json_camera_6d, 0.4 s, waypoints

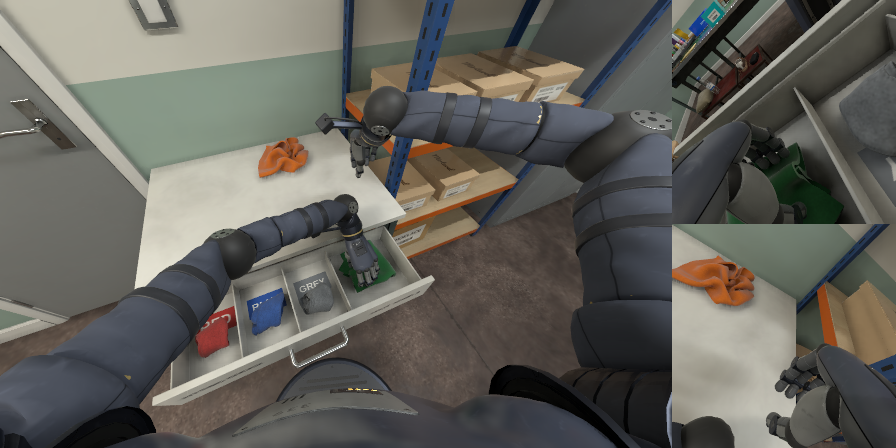R 57 -148 590, 0 62 79, -10 -78 62, 24, tips 15 27 124, 21 66 125, 4 67 125, -13 67 121, -28 68 110. L 64 154 698, 4 62 78, -44 -70 57, 54, tips 15 -13 124, 21 -81 125, 4 -82 125, -12 -82 121, -28 -84 110. Base. Head -5 52. Camera 1356, 0 -62 -79
{"right": {"position": [0.057, -0.148, 0.590], "rotation": [-0.995, 0.075, -0.060, -0.096, -0.782, 0.616], "gripper": 0.024, "thumb": [0.015, 0.027, 0.124], "index": [0.021, 0.066, 0.125], "middle": [0.004, 0.067, 0.125], "ring": [-0.013, 0.067, 0.121], "little": [-0.028, 0.068, 0.110]}, "left": {"position": [0.064, 0.154, 0.698], "rotation": [-0.899, 0.363, -0.244, -0.436, -0.696, 0.571], "gripper": 0.054, "thumb": [0.015, -0.013, 0.124], "index": [0.021, -0.081, 0.125], "middle": [0.004, -0.082, 0.125], "ring": [-0.012, -0.082, 0.121], "little": [-0.028, -0.084, 0.110]}, "base": [0.000, 0.000, 0.000], "head": [-0.088, 0.907]}

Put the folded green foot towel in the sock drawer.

{"right": {"position": [0.056, -0.148, 0.590], "rotation": [-0.995, 0.075, -0.060, -0.096, -0.782, 0.616], "gripper": 0.024, "thumb": [0.015, 0.027, 0.124], "index": [0.021, 0.066, 0.125], "middle": [0.004, 0.066, 0.125], "ring": [-0.013, 0.067, 0.121], "little": [-0.028, 0.068, 0.109]}, "left": {"position": [0.049, 0.117, 0.645], "rotation": [-0.640, 0.605, -0.474, -0.768, -0.502, 0.397], "gripper": 0.055, "thumb": [0.015, -0.013, 0.125], "index": [0.021, -0.082, 0.125], "middle": [0.005, -0.081, 0.125], "ring": [-0.012, -0.082, 0.121], "little": [-0.028, -0.084, 0.110]}, "base": [0.000, 0.000, 0.000], "head": [-0.086, 0.907]}
